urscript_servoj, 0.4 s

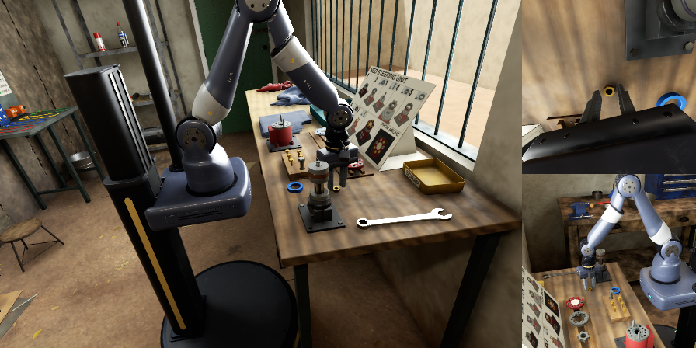R joints 9 40 103 0 37 -109, 441 -61 24, -1 0 -100, -98 -18 1, 30. Torso joints 501. Base. Camera 194 -766 491, 3 87 -48, 99 -10 -12
servoj([0.1602, 0.6951, 1.8054, -0.0002, 0.6500, -1.9079])
rq_move(185)
set_torso([0.501])
set_base([0.000, 0.000, 0.0000])

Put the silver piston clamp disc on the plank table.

servoj([0.1777, 0.5063, 1.7855, 0.0058, 0.8535, -1.9861])
rq_move(97)
set_base([0.000, 0.000, 0.0002])
